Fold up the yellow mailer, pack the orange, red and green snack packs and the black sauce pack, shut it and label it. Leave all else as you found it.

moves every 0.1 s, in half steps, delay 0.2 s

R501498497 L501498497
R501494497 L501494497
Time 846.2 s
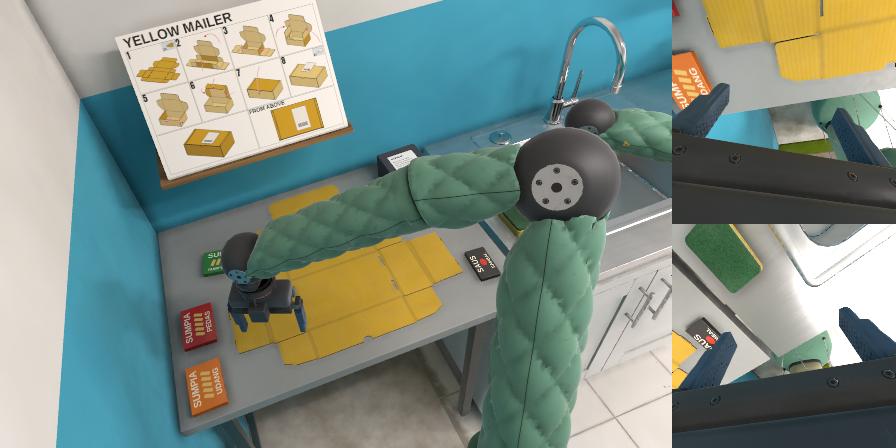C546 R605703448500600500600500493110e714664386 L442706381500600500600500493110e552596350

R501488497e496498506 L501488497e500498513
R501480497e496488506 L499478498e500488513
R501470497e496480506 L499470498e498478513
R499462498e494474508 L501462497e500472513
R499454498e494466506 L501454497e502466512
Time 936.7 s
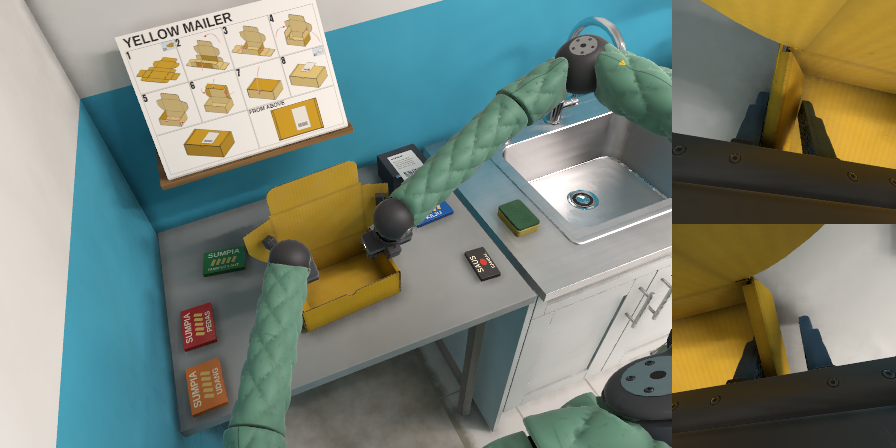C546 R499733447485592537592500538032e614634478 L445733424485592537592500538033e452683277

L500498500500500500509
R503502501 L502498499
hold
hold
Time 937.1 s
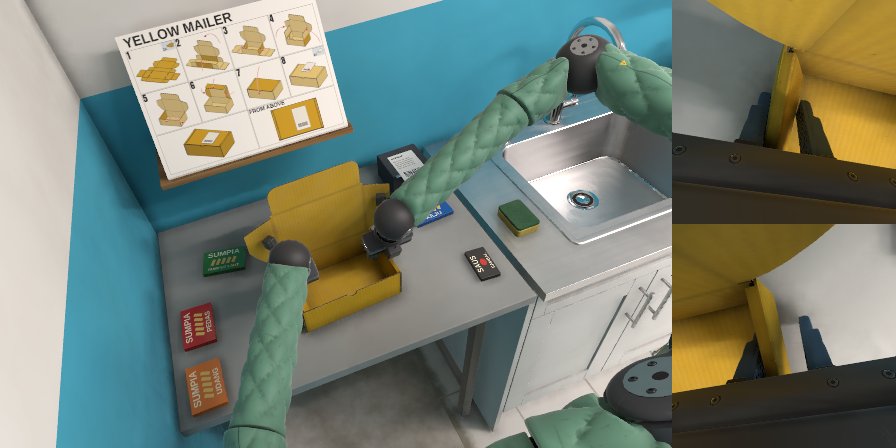C546 R499733447485591537592500538032e614634478 L445733424485592537592500538032e452683277

hold
hold
R502498499
hold
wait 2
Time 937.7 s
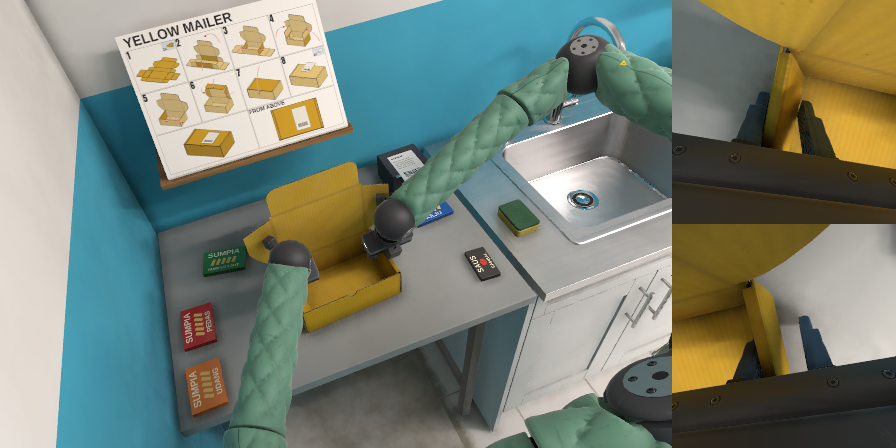C546 R499733447485591538592500538032e614634478 L445733424485592537592500538032e452683277

R499498498 L499498498500500500490
R495498497 L495498497500500500490
R493498498 L493498498500500500490
R495498497 L495498497501500502490
R495498497500498500500 L495498497501498502490
R495496497 L495498497500498500490
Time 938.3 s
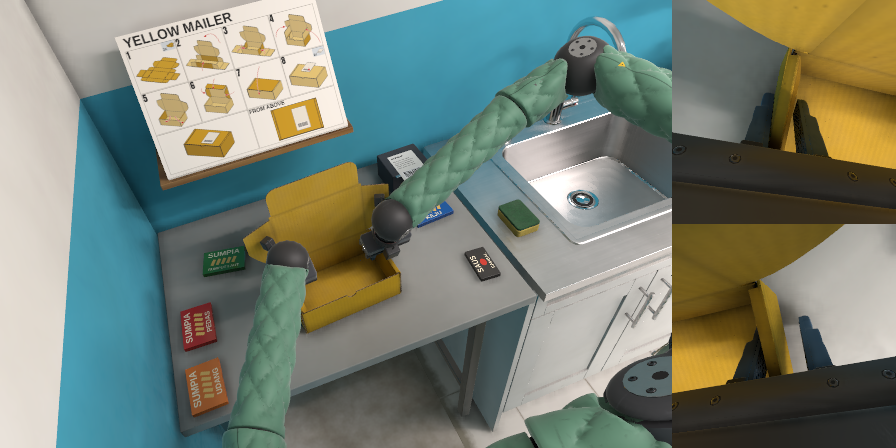C546 R498733447485591538592500538032e613635477 L444733424485592537592500538022e452683277

R497496499 L497498499500500500494
L500498500500500500494
R502498499 L502498499500500500495
L504498499500500500495
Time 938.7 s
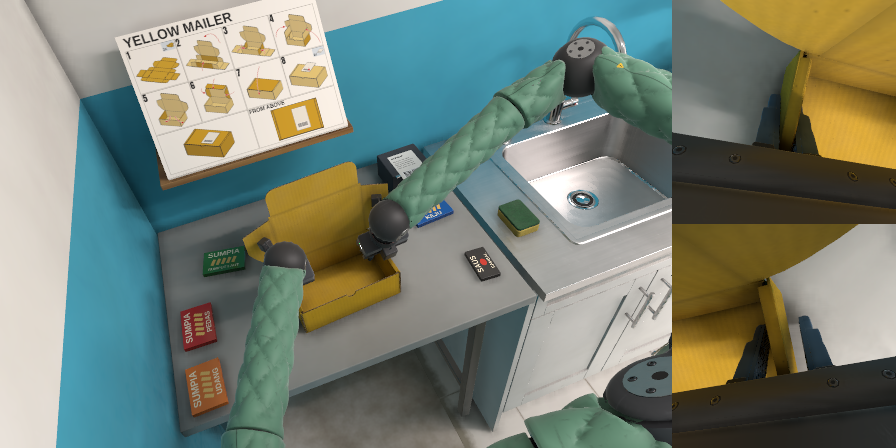C546 R497733447485591537592500539032e612635477 L443733423484591537592500539010e452682276

hold
hold
hold
hold
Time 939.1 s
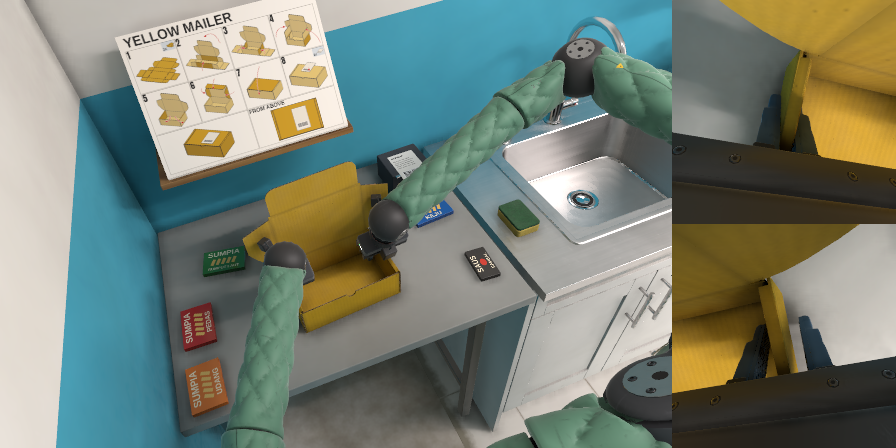C546 R496733447485591537592500539032e612635477 L443733423484591537592500539009e452682276

hold
hold
R504494499
hold
hold
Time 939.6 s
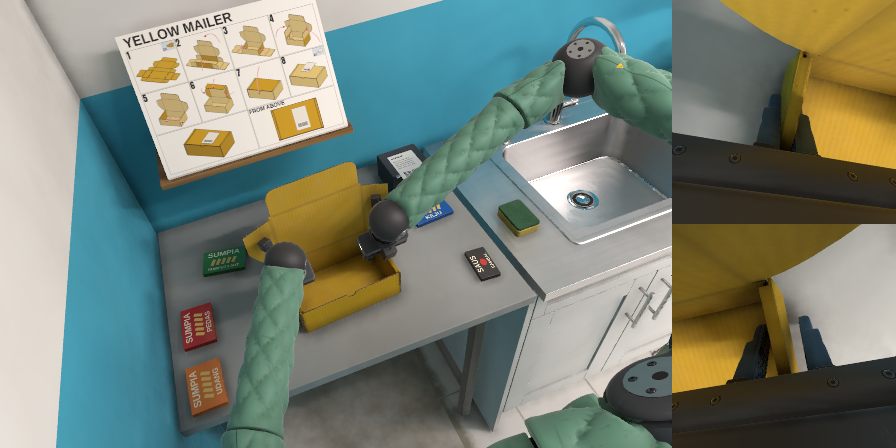C546 R496733447484591537592500539032e612635477 L443733423484591537592500539009e452682276

hold
L502512499500500500504
L502526499
L502542499
L502552499500500500504
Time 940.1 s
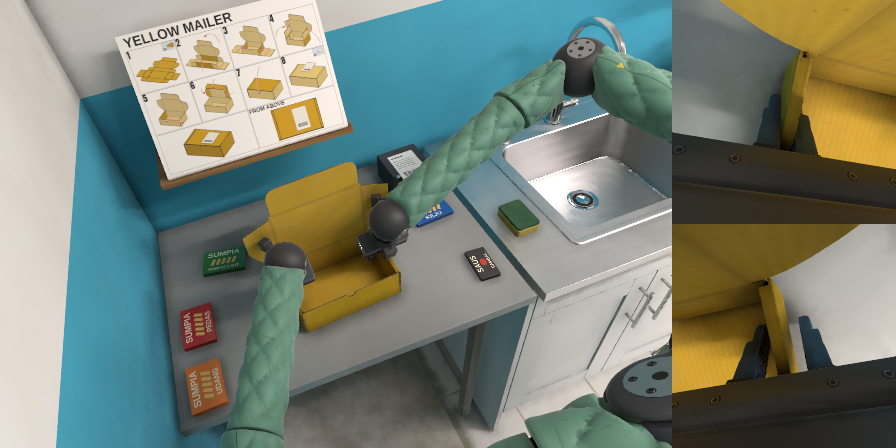C546 R497733446484591537592500539032e612635477 L443733423484591537592500539009e452682276

R500500500 L503550501
L501548504503502501504
hold
hold
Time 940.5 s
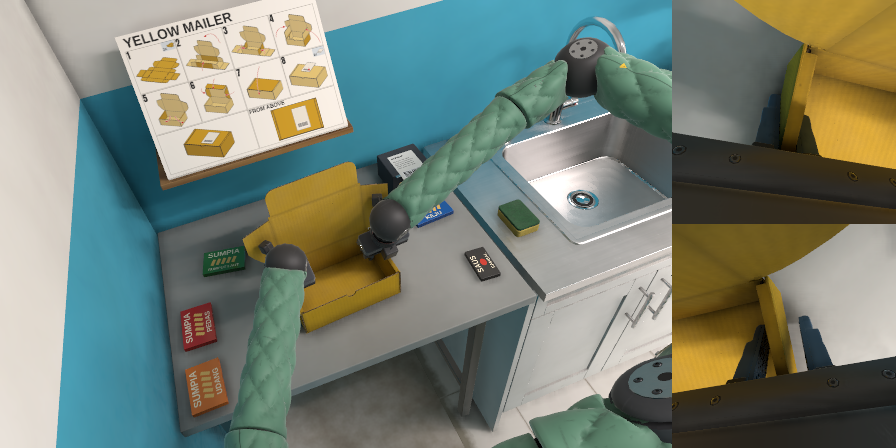C546 R497732446484591537592500539032e612635476 L443736423485592535592500539010e453684277

hold
hold
hold
hold
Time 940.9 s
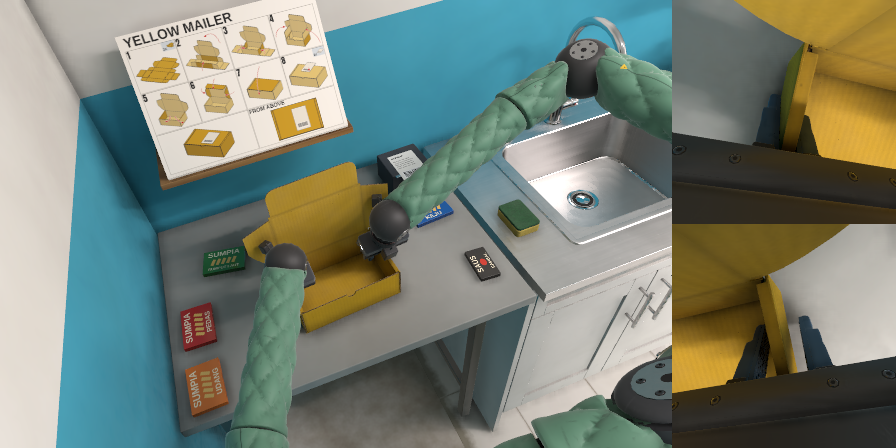C546 R497733446484591537592500539032e611636476 L443736423485593534592500539009e453684278

L500524506507500502511
L500506506507500502523
L500488506
L504474505
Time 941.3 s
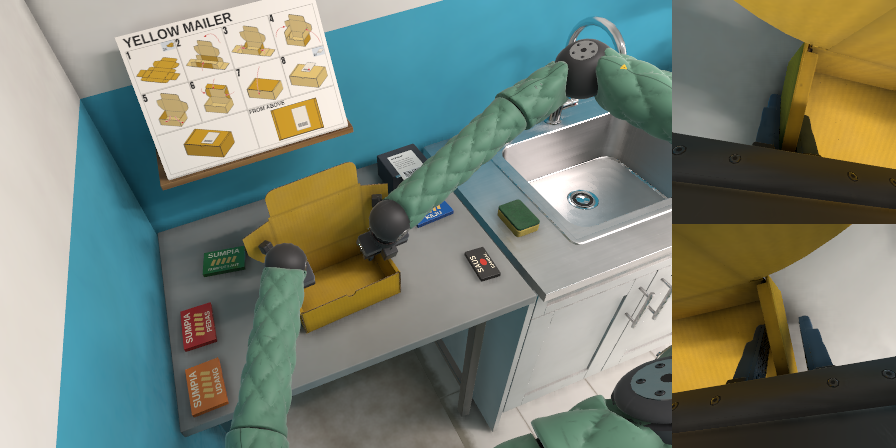C546 R497733446484591537592500539032e611636476 L443736423485593534592500539010e453684278

L505474503508500504500
R509490495501500502500
hold
R504496499
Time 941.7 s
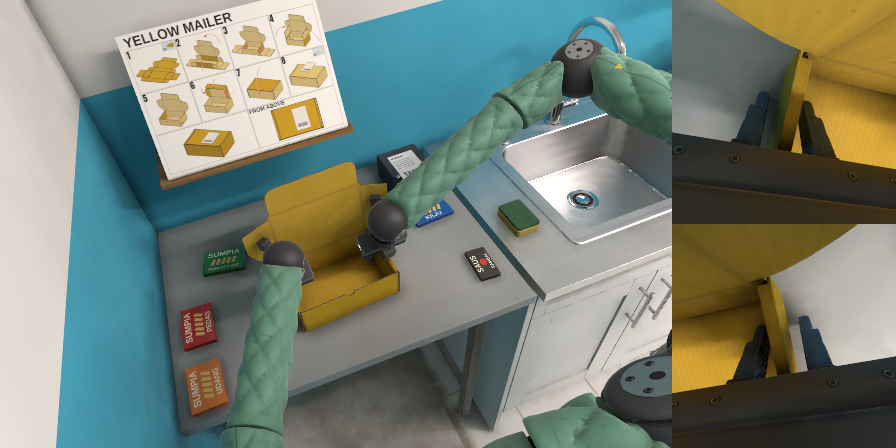C546 R496733447485592537592499539032e612635477 L442734424485592536592500539032e452683277

hold
hold
hold
hold
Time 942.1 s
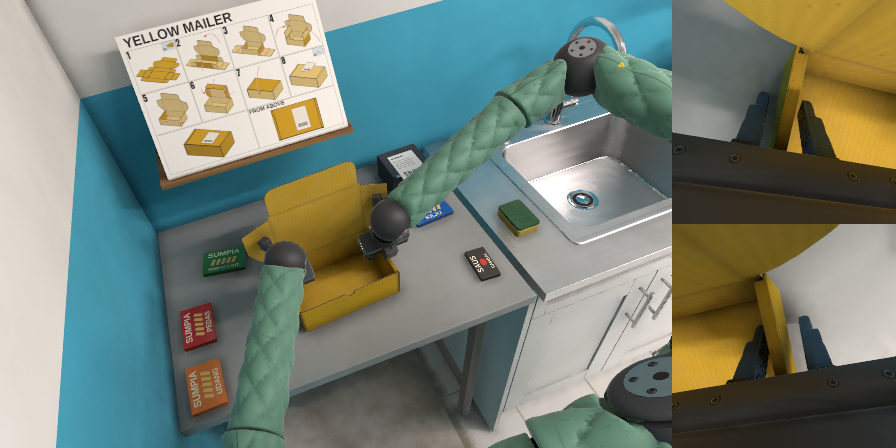C546 R497732446484591537592500539032e612635477 L443733423484592537592500539032e452683276

hold
hold
hold
R502458499 L502454499
R506420498500500500505 L498412494500502500510e491476511
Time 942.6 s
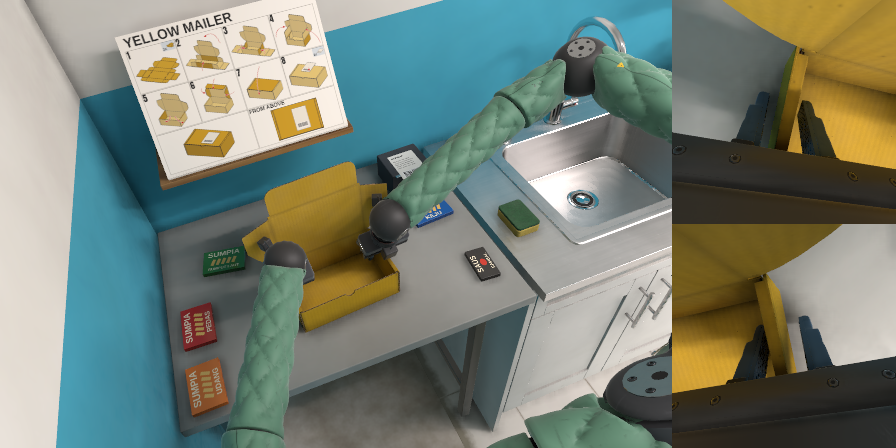C546 R497732446484591537592500539032e612635477 L443733423484592537592500539032e452683276

R530394494493502498500 L482390472493502498500e489460497
R563404487485504494515 L464404442485502494526e491456486
R595434483478506492500 L442436414478502491500e495458472
R619472477473508490510 L425472394473502490517
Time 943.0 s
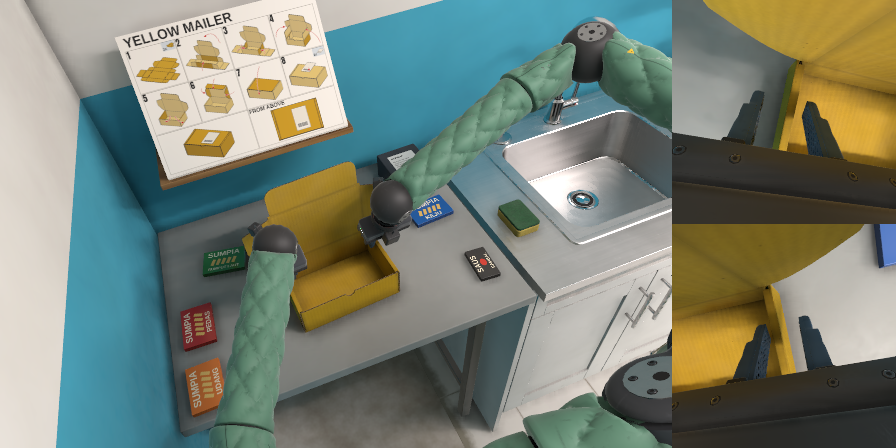C546 R500717446485593535592500538042e616628478 L440717420485593534592500538052e451677275

R631496475469510489500e592524543 L418494386469502489500
R631498475468510487509e596524540 L418498386468502487514
R635504474468508487500e599530537 L417502384471504489500
R635514474471508489500e602536533 L417510384473504490503
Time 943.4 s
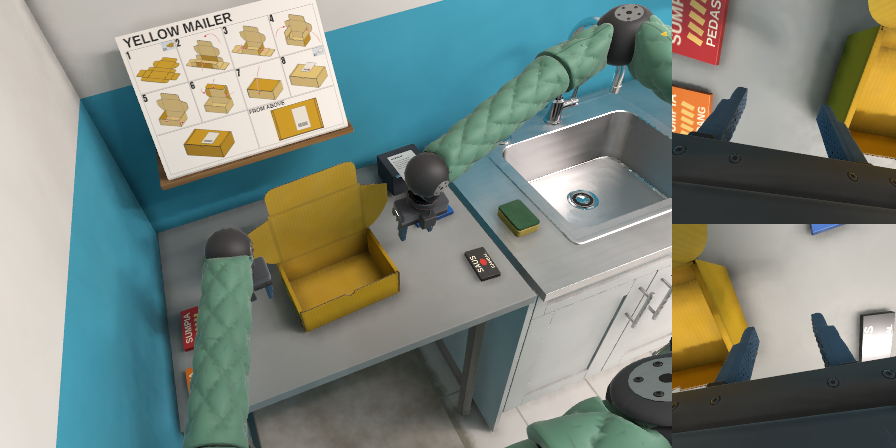C546 R523711441493598518594501533066e634625487 L425712399493598517593500537085e451667266

R625536477480508492500e587540526 L424532393481502494500
R613558479488506496500e574544520 L430554405489502497500
R589560483493506498500e557544513 L442558422
R560546490 L464546449e503510491
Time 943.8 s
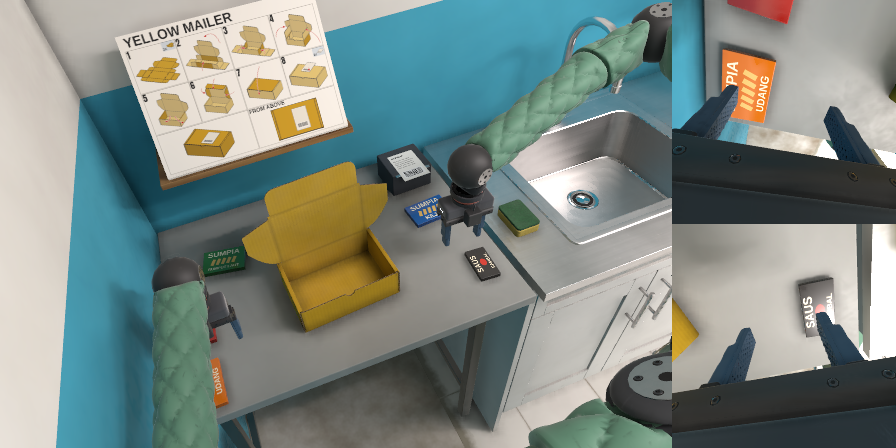C546 R549716437499600502596500528066e656630494 L408716376500600501594500535093e452661257

R530524496 L483524474500500500500
L493502492
hold
hold
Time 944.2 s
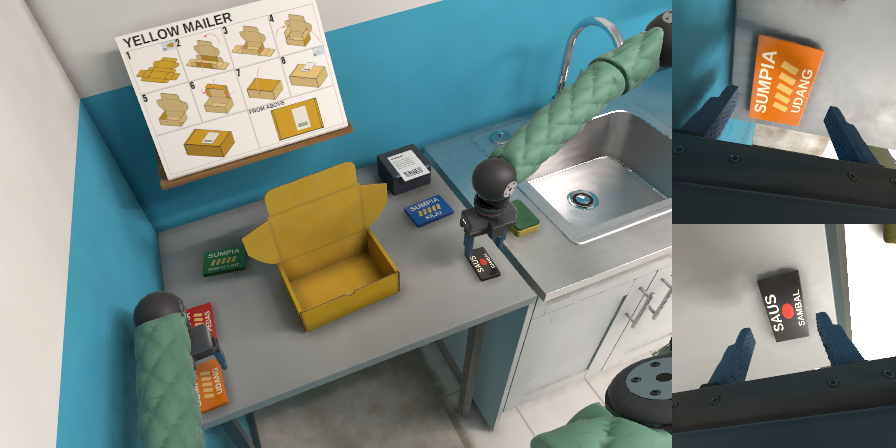C546 R559724435500600500597500526066e666635496 L401724367500600500594500534093e454659251

L504494499
hold
L504494499
L504494499
L504494499
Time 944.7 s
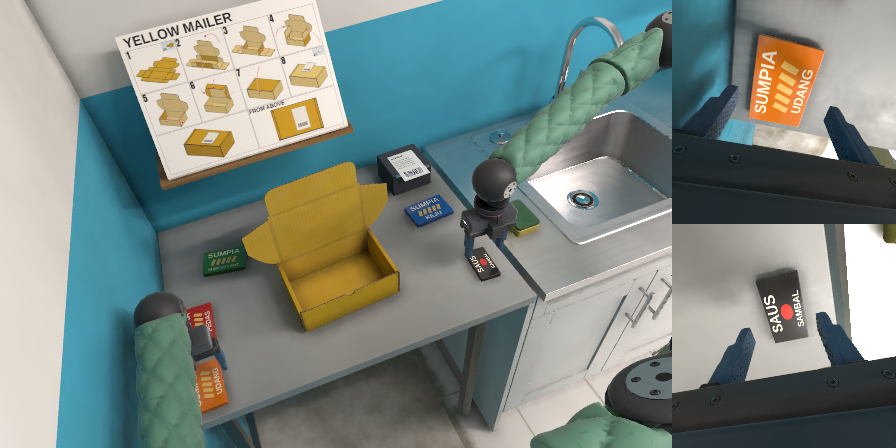C546 R559724435500600500597500526066e666636496 L401725367500600500594500534093e454659251

hold
hold
L501530497
L501560496
L503564495
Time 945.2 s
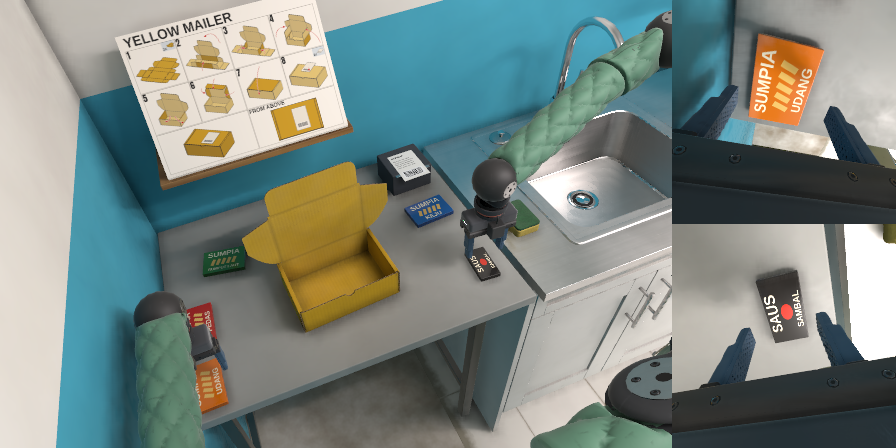C546 R559724435500600500597500526066e666636496 L401725367500600500594500534093e454659251

L501542497
L502518499
hold
hold
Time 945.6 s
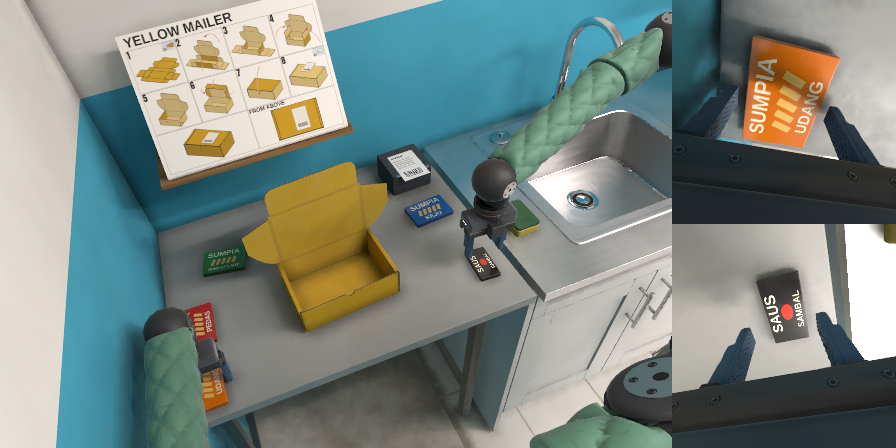C546 R559724435500600500597500526066e666636496 L401737366500600500594500534093e454662252

L504494499500498500473
hold
hold
hold
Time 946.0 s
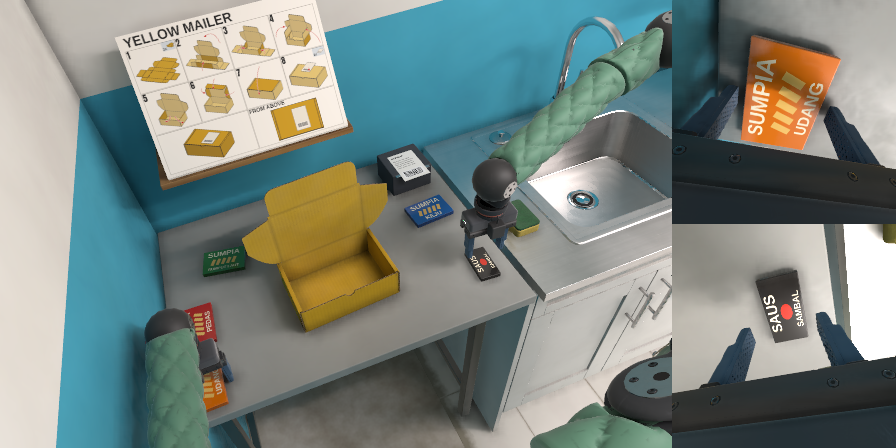C546 R559724435500600500597500526066e666636496 L401737366500600500594500535086e454662252

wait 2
L504496499501500502492
L504494499
L502482499
L503464501
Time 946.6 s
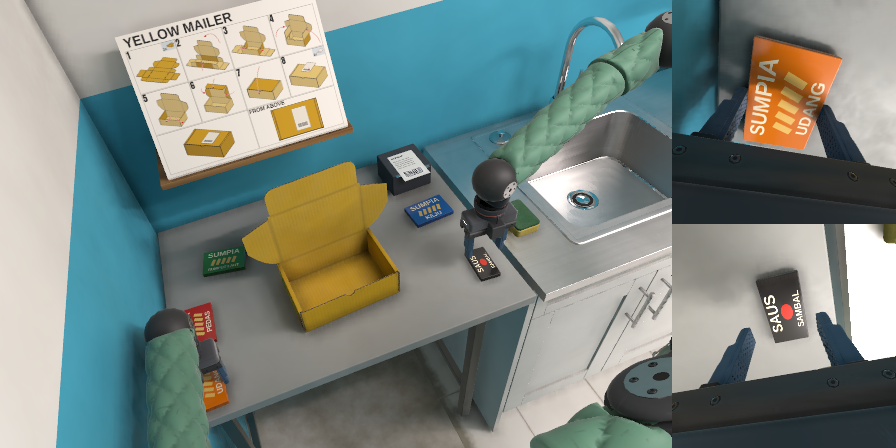C546 R559724435500600500597500526066e666636496 L401737366500600500594500535073e454662252

L506436506
L515418514
L534408537
L554414560
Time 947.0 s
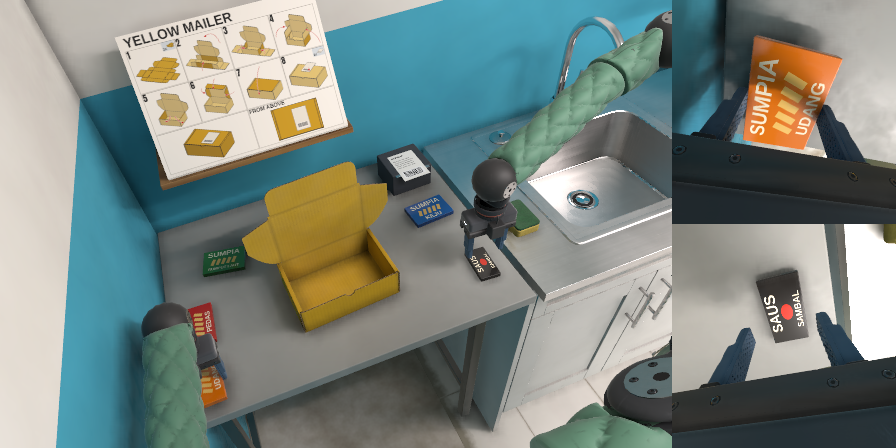C546 R559724435500600500597500526066e666636496 L401731367500600500594500535073e454661252

L572430577499498498500
R502498499 L582450582
L591472583500498500500e486534572
L598486583
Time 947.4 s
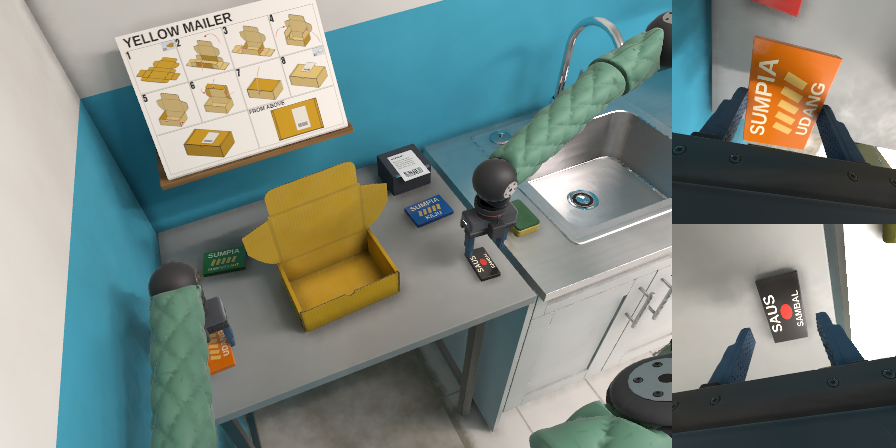C546 R559724435500600500597500526066e666636496 L411714378500600500594500535073e452662258

L601494580500498500500
L604496583
L602496584500498500500
L602496584500498500500
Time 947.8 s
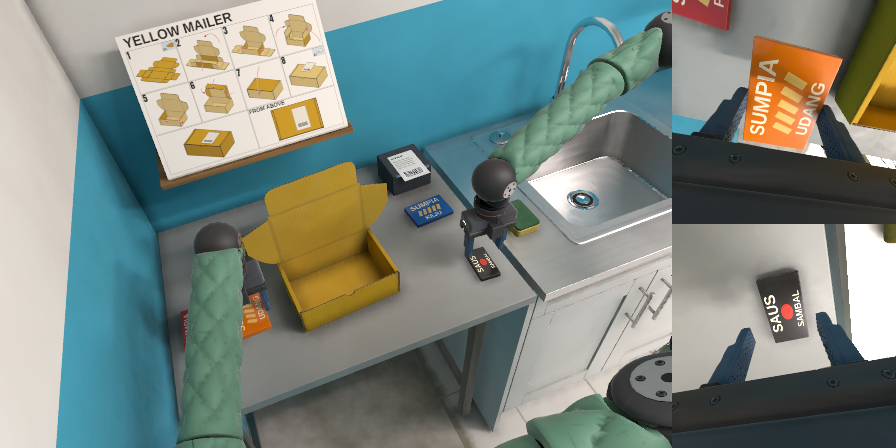C546 R559724435500600500597500526066e665635496 L429711395500600500593500537073e450668271

L599496583500498500500e499538599
L596494578e503536598
L579494564502498499500e505528585
L557496544
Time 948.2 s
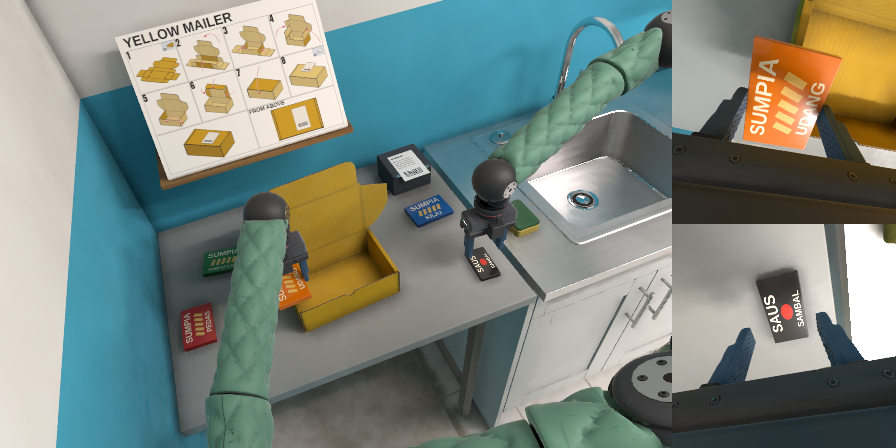C546 R559724435500600500597500526066e665635496 L449711412500600499592500538073e449676288

L530496521
hold
hold
hold
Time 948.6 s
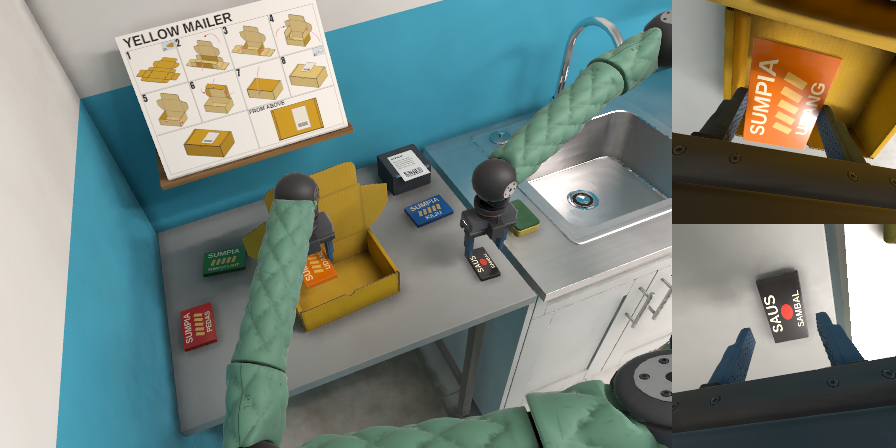C546 R559724435500600500597500526066e665635496 L461710423500600500592500539073e450680299

hold
hold
L503496501
L503498501
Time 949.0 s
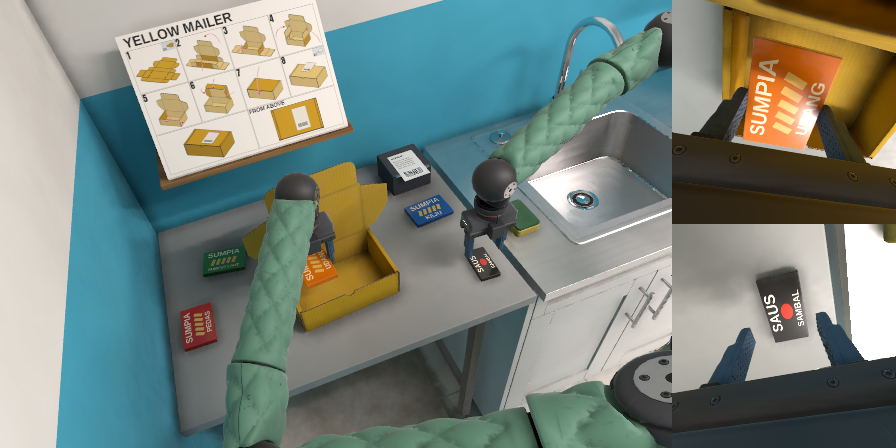C546 R559724435500600500597500526066e665635496 L461711423500600500592500539073e450680299

hold
hold
hold
L504540499
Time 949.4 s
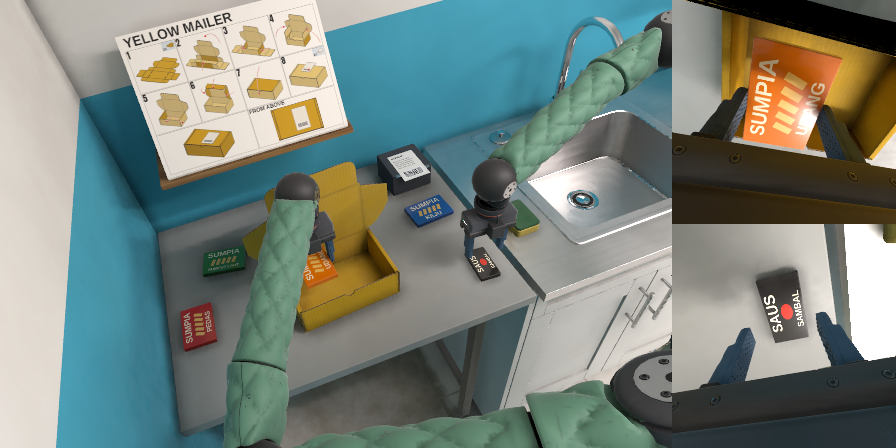C546 R559724435500600500597500526066e665635496 L461711423500600500592500539073e450680299

L504584499
L506608498
L504602499
L504574499
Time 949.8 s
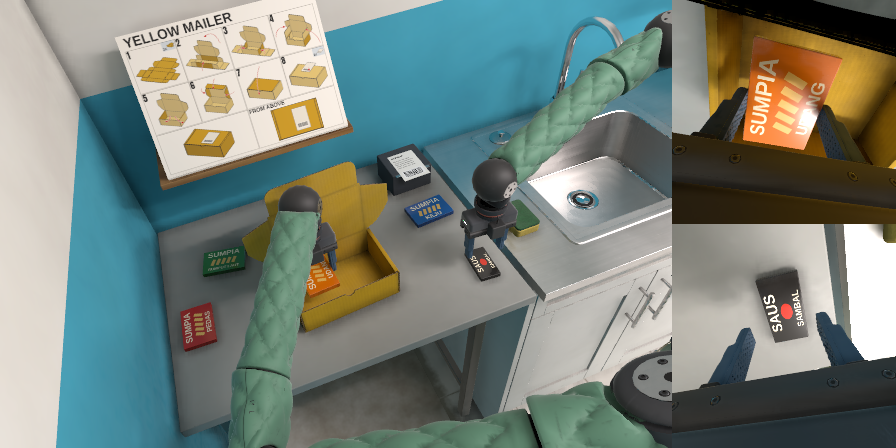C546 R559724435500600500597500526066e665635496 L461722423500600500592500539073e451683298

L504538499500498500511
L504510499
hold
L502496499
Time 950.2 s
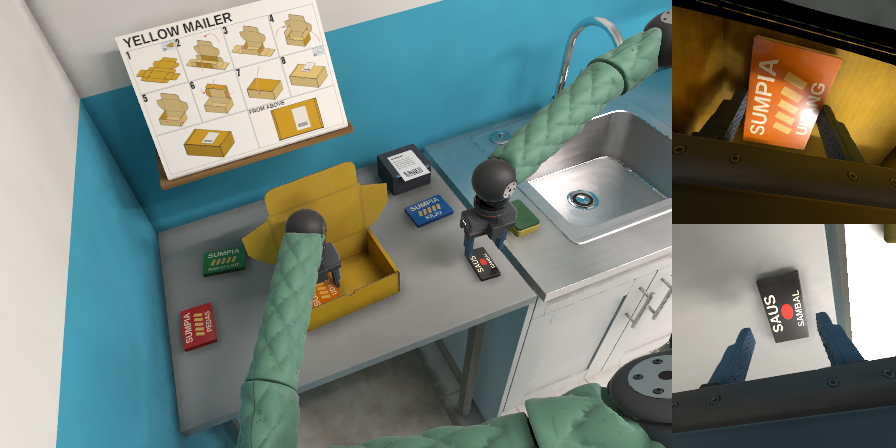C546 R559724435500600500597500526066e665635496 L461736423500600500592500539073e452689297

hold
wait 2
L504454499
L501410497e491474516
L485382492e485458513
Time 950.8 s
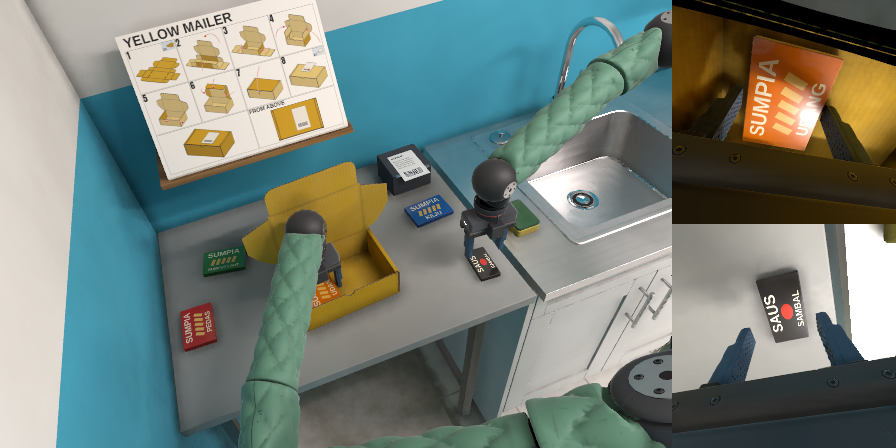C546 R559724435500600500597500526066e665635496 L461736423500600500592500540084e453689297

L466388482500500500503
L429422465
L394460449498500501504
L377490440
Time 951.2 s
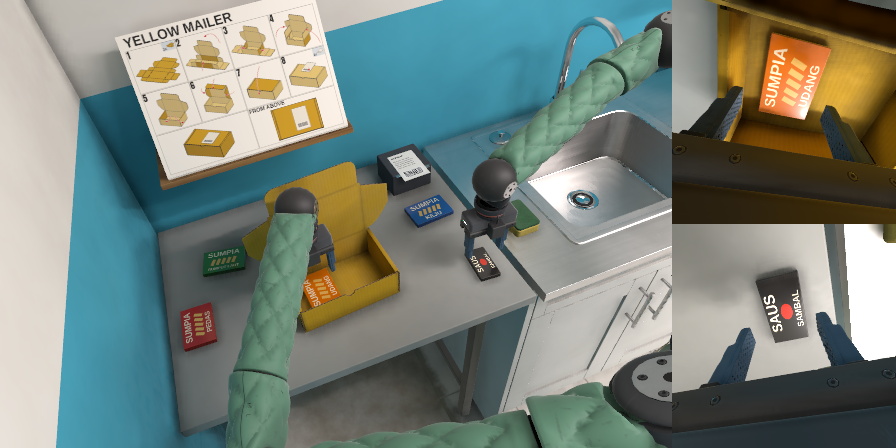C546 R559724435500600500597500526066e665635496 L459719422500600500592500540084e450681296

L378498439
L374500439
L379500441501500502503e499482473
L375504447501502502500e499484484
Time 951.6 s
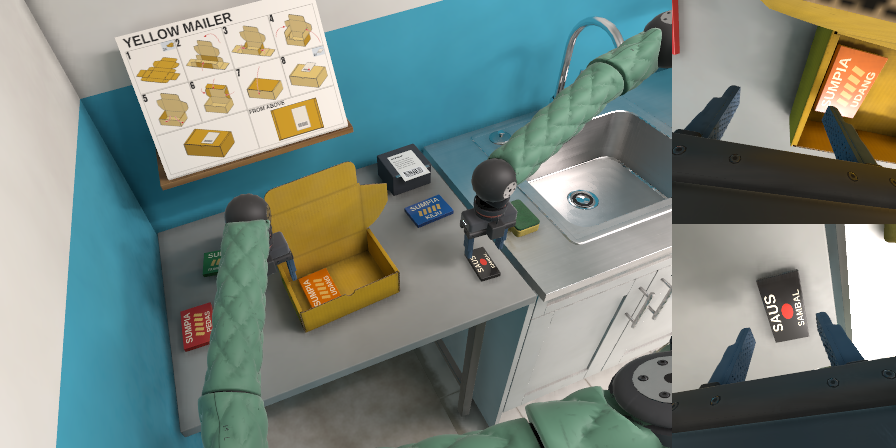C546 R559724435500600500597500526066e665636496 L434712410501600500592500540089e449675285

L374510458501504502500
L384532493500508500500
L393550525501514502500
L423552541501514502500
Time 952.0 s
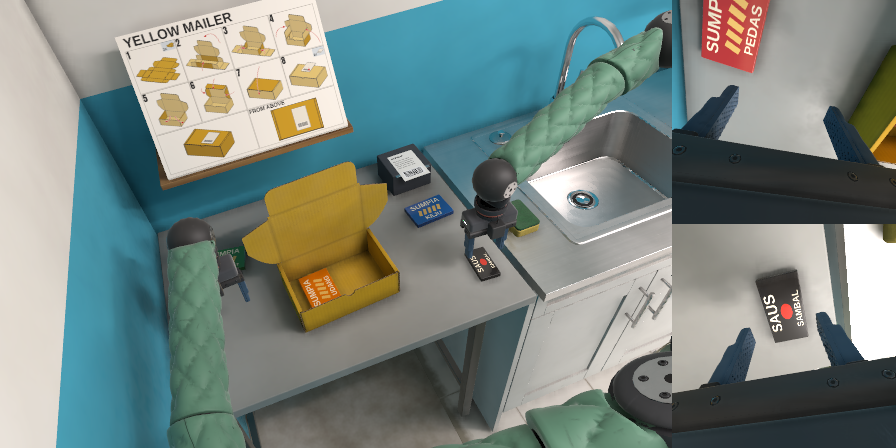C546 R559724435500600500597500526066e665636496 L409714400500600500592500538092e449671280

L450536534499510503500
L477516518
hold
hold
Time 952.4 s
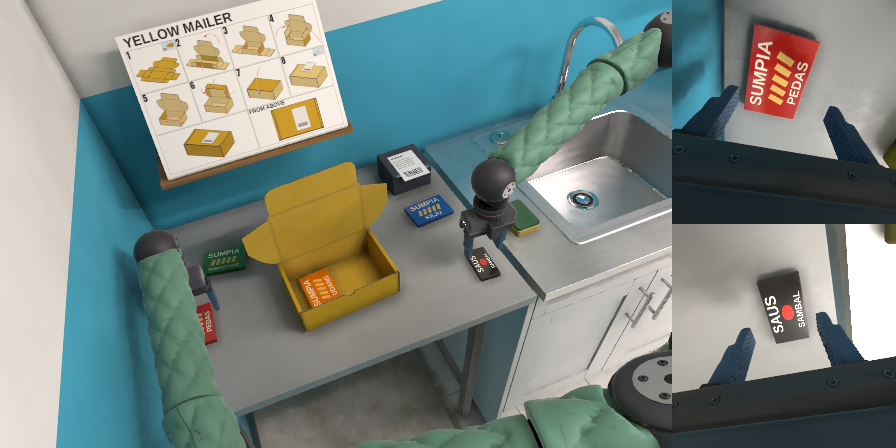C546 R559725435500600500597500526066e665636496 L391723404501600500595499531092e449675291

hold
L503498501
hold
L503498501
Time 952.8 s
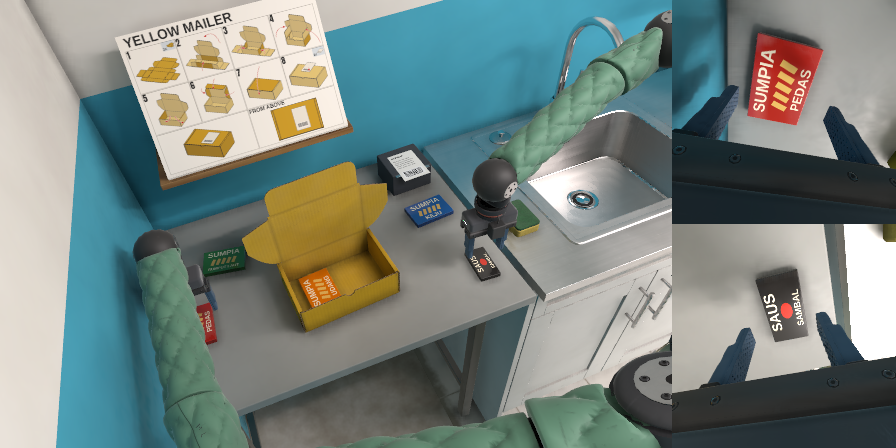C546 R559724435500600500597500526066e665635496 L389724405500600499595500530092e449675293

L503498501
hold
hold
hold
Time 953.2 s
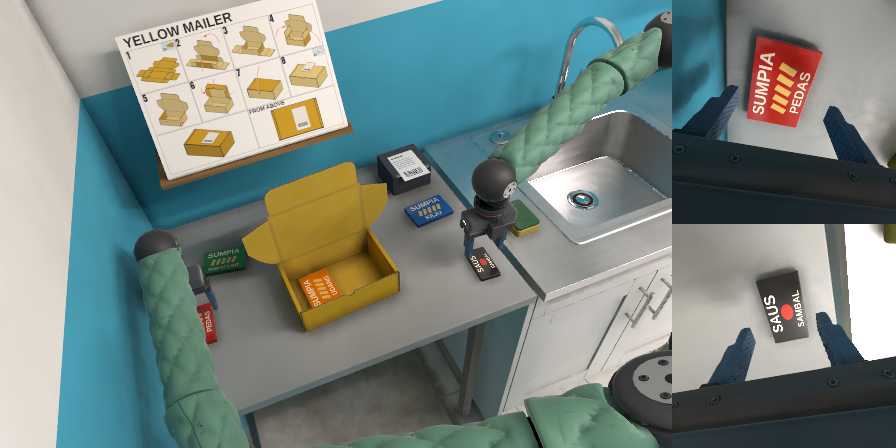C546 R559724435500600500597500526066e665635496 L389725406500600499595500530092e449676293

L499528498502502499500
L497558497
L498564494
L501542497501500502500
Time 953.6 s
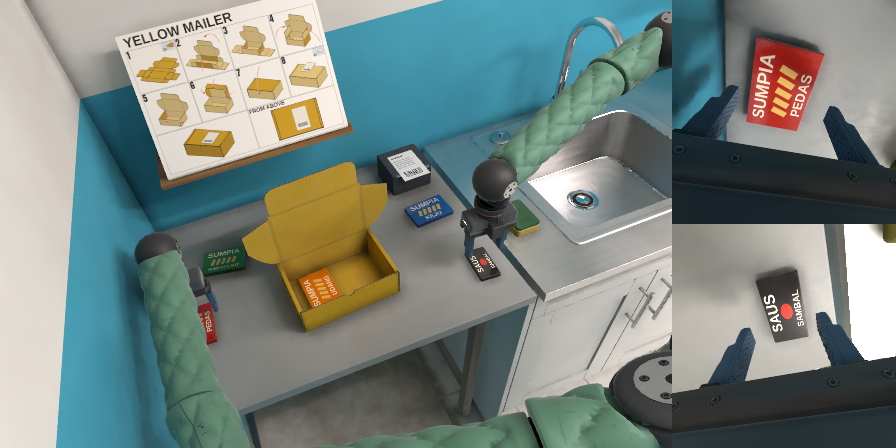C546 R559724435500600500597500526066e665635496 L389729406501600500596500529092e449676293

L502516499
L504502499
hold
L504496499500500500474
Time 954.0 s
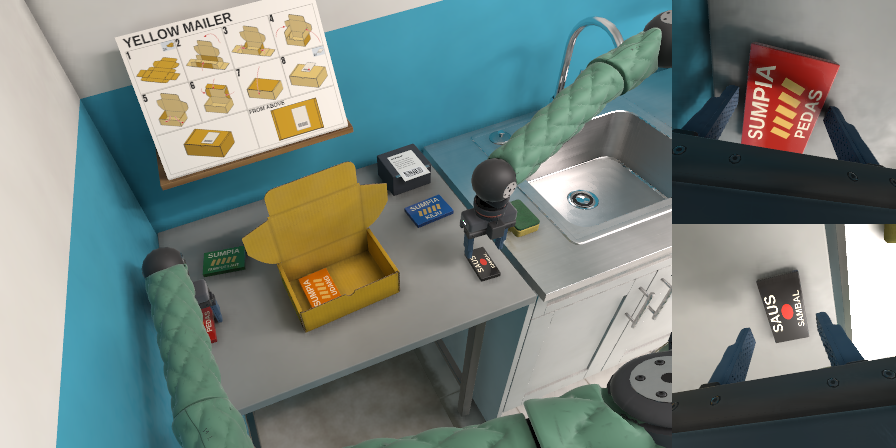C546 R559724435500600500597500526066e665635496 L388737406500600500596500529092e450680293

hold
hold
hold
hold
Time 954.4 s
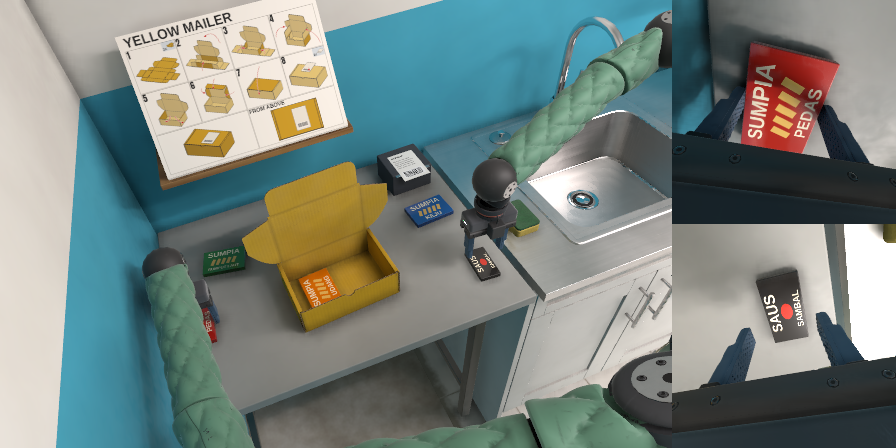C546 R559724435500600500597500526066e665635496 L388737405500600500596500529074e450680293

hold
L504494499500500500492
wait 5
L503494495
hold
L503494497
L504494499
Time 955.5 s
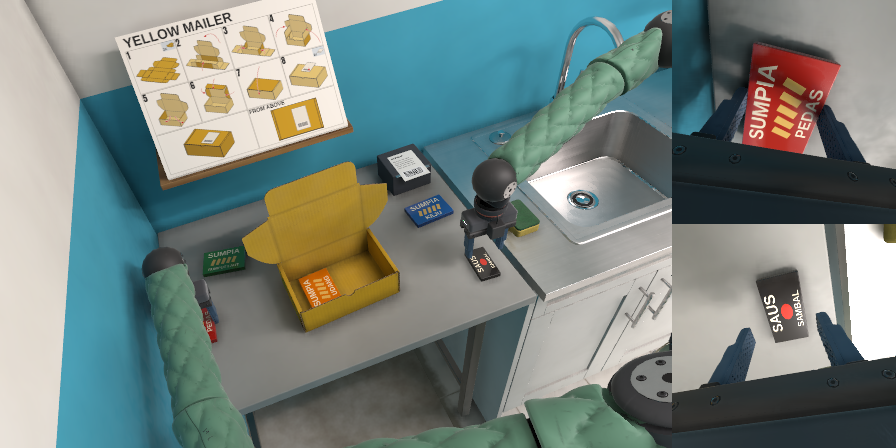C546 R559724435500600500597500526066e665635496 L389737405500600500596500529073e450680293

hold
hold
L502484499
L504468499
L511440494e495482510
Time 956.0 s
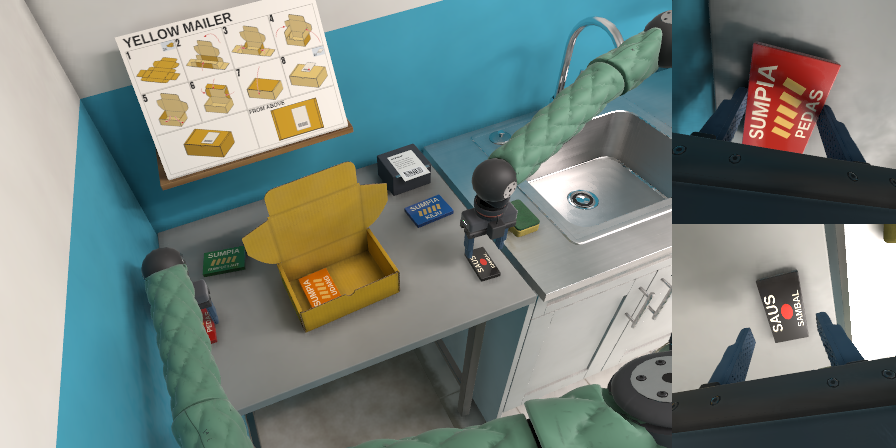C546 R559724435500600500597500526066e665635496 L389737405500600500596500529073e450680293

L521418489500496500500e494474500
L548406473500490500500
L581410458500486500500
L607434468500486500500
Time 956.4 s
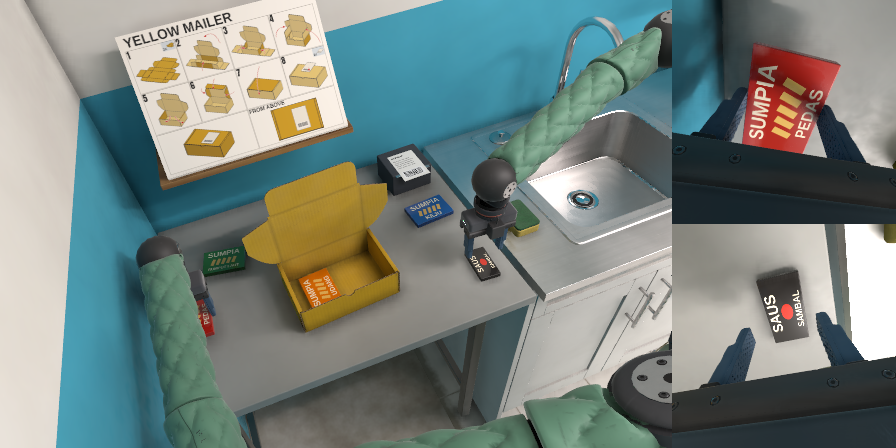C546 R559724435500600500597500526066e665635496 L391724404500600500595500531073e449675290

L621454495499490498500
L627474527
L628488548499498498500e499518536
L629496558e499524549
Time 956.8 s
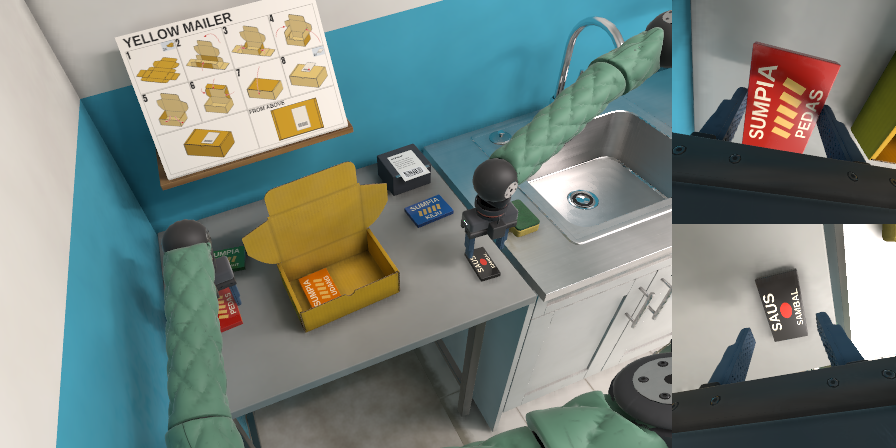C546 R560724435500600500597500526066e666635496 L413712400499600500592501539073e449671279

L629496558e501528559
L633494557e502532569
L628492554
L630492555
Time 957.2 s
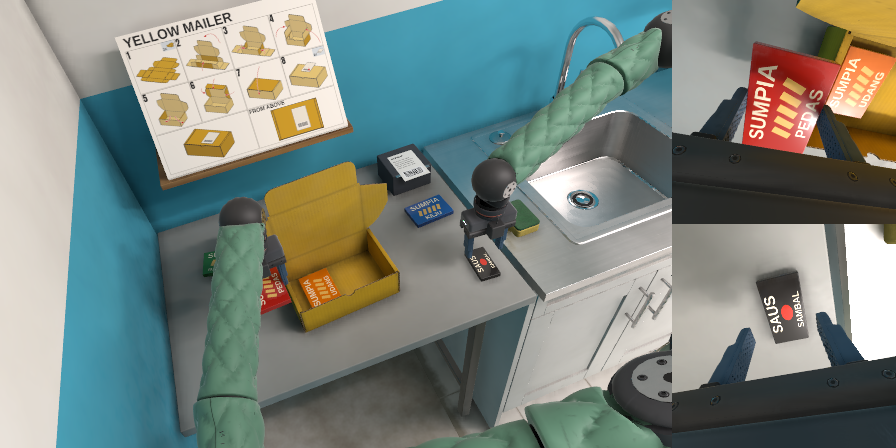C546 R559724435500600500597500526066e665636496 L438712411500600500592500539073e449674285

L627494557
L627494557
L624494555e513530590
L606492547e507504578
